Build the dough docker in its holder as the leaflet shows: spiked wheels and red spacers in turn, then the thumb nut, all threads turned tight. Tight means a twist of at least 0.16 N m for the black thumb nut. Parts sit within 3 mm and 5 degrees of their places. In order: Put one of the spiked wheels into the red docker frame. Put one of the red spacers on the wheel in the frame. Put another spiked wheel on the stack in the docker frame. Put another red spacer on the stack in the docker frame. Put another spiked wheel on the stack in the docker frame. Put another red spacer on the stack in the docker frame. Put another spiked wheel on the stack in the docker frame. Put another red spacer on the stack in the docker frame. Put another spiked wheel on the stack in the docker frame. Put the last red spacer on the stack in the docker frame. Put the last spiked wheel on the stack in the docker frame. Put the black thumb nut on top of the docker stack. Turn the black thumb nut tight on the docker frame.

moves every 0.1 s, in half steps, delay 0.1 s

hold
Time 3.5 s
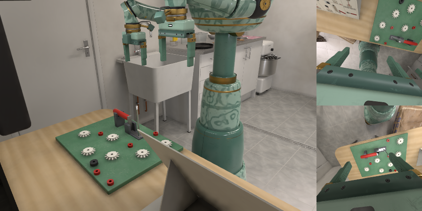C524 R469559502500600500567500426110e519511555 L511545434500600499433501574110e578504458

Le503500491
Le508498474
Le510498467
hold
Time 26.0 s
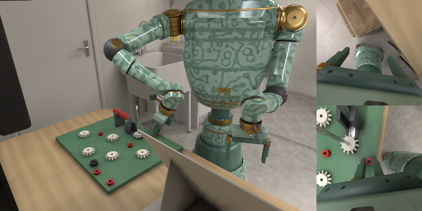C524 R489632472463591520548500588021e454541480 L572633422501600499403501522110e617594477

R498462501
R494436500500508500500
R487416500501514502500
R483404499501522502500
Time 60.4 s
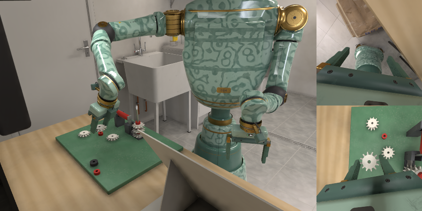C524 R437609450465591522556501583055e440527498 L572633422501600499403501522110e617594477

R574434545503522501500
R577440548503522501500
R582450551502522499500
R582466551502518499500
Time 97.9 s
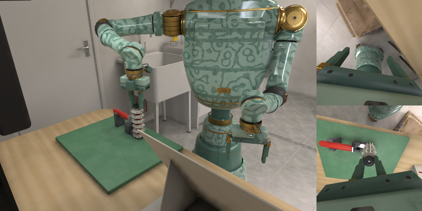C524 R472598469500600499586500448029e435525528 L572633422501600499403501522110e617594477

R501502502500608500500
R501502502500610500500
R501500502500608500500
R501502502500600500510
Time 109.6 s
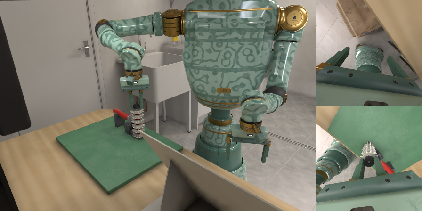C524 R471599469500600500400500494027e435526528 L572633422501600499403501522110e617595477

R500500500500612500500
R500500500500612500500
R498500501498612501500
R498500501498612501500
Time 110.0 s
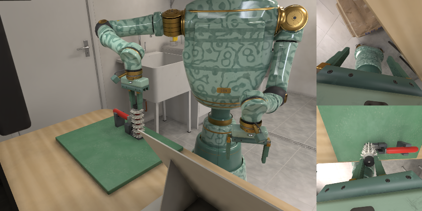C524 R471599469500600500428500570027e435526528 L572633422501600499403501522110e617595477

R498500501500612500500
R499500503500612500500
R499500503500612500500e499494498
R499500503500612500500
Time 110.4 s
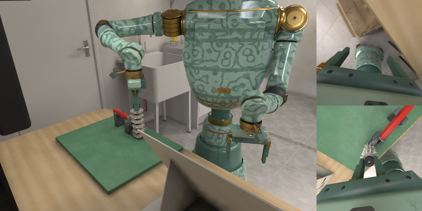C524 R471599468500600500503500600027e435527528 L572633422501600499403501522110e617595477

R499500503500614500500
R499500503500612500500
R499500503500612500500
R499500503498612501500
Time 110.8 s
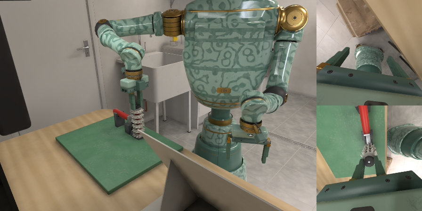C524 R471599468500600500576500565027e435526528 L572633422501600499403501522110e617594477

R499500503498612501500
R499500503500612500500
R499500503500612500500
R499500503500612500500
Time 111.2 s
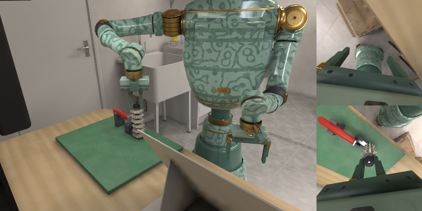C524 R471599468500600500599500488027e435526528 L572633422501600499403501522110e617594477

R499500503500612500500
R499500503498614501500
R499500503498612501500e499492498
R498500501500612500500
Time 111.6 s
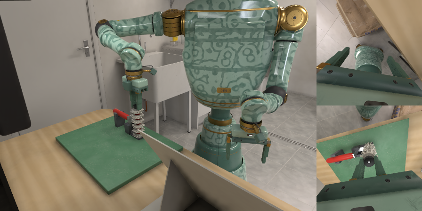C524 R471599469500600500558500419027e435526528 L572633422501600499403501522110e617594477

R498500501500612500500
R501500502498604501512
R501500502498566501500
R500500500500526500500
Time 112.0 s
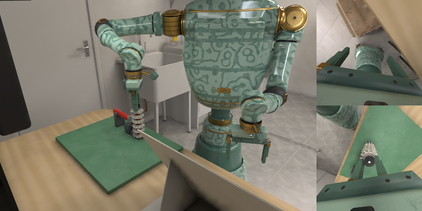C524 R471599469500600500485500401040e435525528 L572633422501600499403501522110e617595477

hold
R500498500500492500500
R501498502500452500500
R501498502500412500500
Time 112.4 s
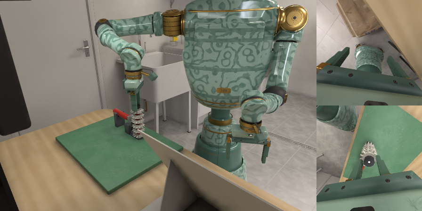C524 R471599469500600500494500400039e435525528 L572633422501600499403501522110e617595477

R500500500501392502500
R500500500501388502500
R502500499500386500500
R501498502502388499500
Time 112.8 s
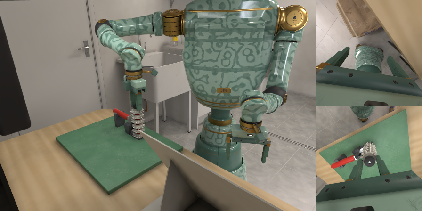C524 R471599469500600500560500420039e435526528 L572633422501600499403501522110e617595477

R501498502502388499500
R500500500500388500500
R500500500500388500500
R500500500500388500500
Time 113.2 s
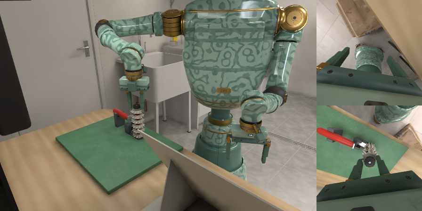C524 R471599469500600500600500491039e435526528 L572633422501600499403501522110e617595477

R500500500500388500500
R500500500501388502500e499494496
R500498500501388502500
R502498499500388500500
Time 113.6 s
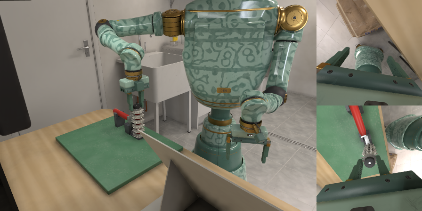C524 R471599468500600500574500567039e435526528 L572633422501600499403501522110e617594477

R501500502502388499500
R501500502500388500500
R500498500500388500500
R500498500501386502500
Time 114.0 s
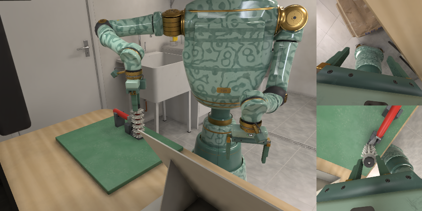C524 R471599469500600500500500600039e435526528 L572633422501600499403501522110e617594477

R501500502501388502500
R503500501500388500500
R500498500500388500500
R500498500500388500500
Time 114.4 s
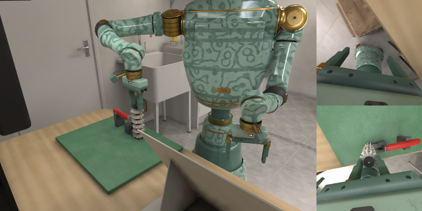C524 R471599469500600500426500567039e435526528 L572633422501600499403501522110e617594477

R500500500500388500500
R501500502502388499500
R500498500500388500500
R500500500500388500500e499494498
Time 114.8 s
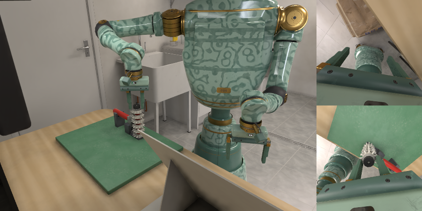C524 R471599469500600500400500491039e435527528 L572633422501600499403501522110e617594477

R501500502500388500500
R502498499500396500500
R501500502500434500500
R500500500500476500500
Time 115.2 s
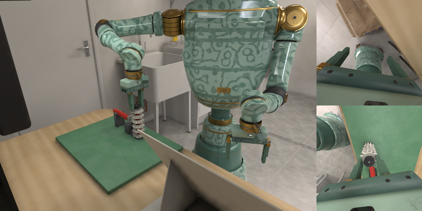C524 R471599469500600500435500424039e435526528 L572633422501600499403501522110e617594477

hold
hold
R500498500500500500484
hold
hold
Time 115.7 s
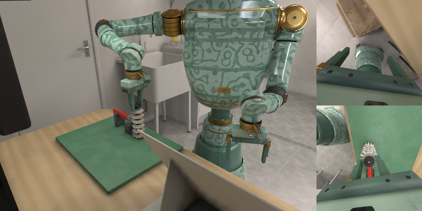C524 R471599468500600500439500421038e435526528 L572633422501600499403501522110e617594477

hold
R501500502500508500500
R501500502500546500494
R501500502500588500500
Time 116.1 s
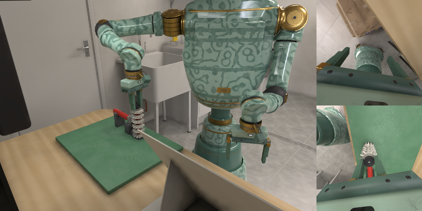C524 R471599469500600499437500422029e435526528 L572633422501600499403501522110e617594477

R500500500500608500500
R500500500500612500500
R500500500500612500500
R500500500498612501500
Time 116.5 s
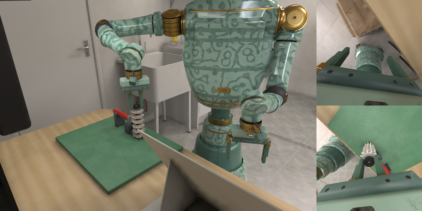C524 R471599469500600500401500484029e435526528 L572633422501600499403501522110e617594477

R500500500498612501500
R500500500498612501500
R500500500500612500500
R498500501500612500500
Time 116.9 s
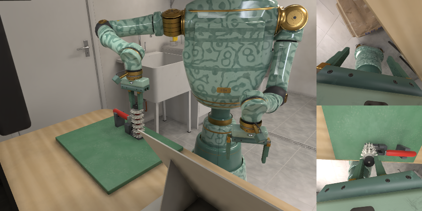C524 R471599469500600500421500562029e435526528 L572633422501600499403501522110e617594477

R498500501500612500500
R499500503498612501500e499492498
R499500503498612501500
R499500503500612500500
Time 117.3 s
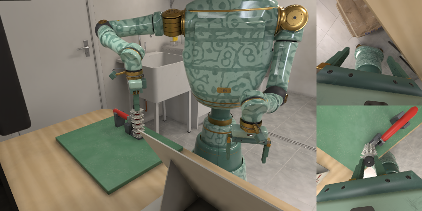C524 R471599468500600500492500600029e435526528 L572633422501600499403501522110e617594477

R499500503500612500500
R499500503500612500500
R499500503498612501500
R499500503498612501500
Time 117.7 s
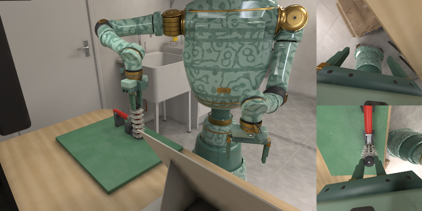C524 R471599468500600500568500573029e435526527 L572633422501600499403501522110e617594477

R499500503498612501500
R498500501500612500500
R498500501500614500500
R499500503498614501500
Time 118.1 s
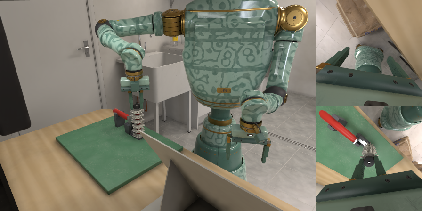C524 R471599468500600500600500499029e435526527 L572633422501600499403501522110e617594477

R499500503498612501500
R499500503498612501500
R499500503500612500500
R499500503500604500511
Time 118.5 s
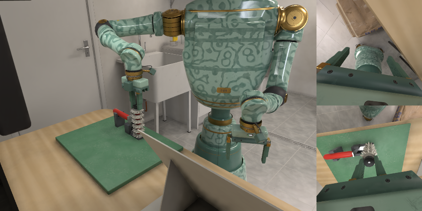C524 R471599468500600500566500425029e435526528 L572633422501600499403501522110e617594477

R500500500500566500500
R500500500500524500500
hold
hold
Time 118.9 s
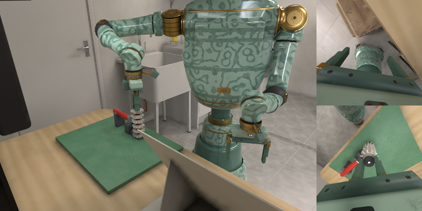C524 R471599468500600500522500402040e435526528 L572633422501600499403501522110e617594477

hold
R501498502500492500500
R501498502500454500500e499494498
R501500502500412500500
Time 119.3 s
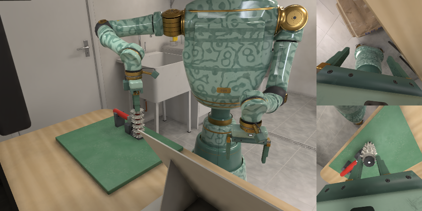C524 R471599469500600500524500403040e435526528 L572633422501600499403501522110e617594477

R500500500500392500500
R500500500500388500500
R500498500500388500500
R500498500501388502500
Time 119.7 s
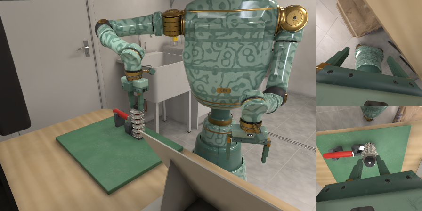C524 R471599469500600500582500443040e435526528 L572633422501600499403501522110e617595477

R501498502501388502500
R501500502500388500500
R500500500502388499500
R500498500501388502500
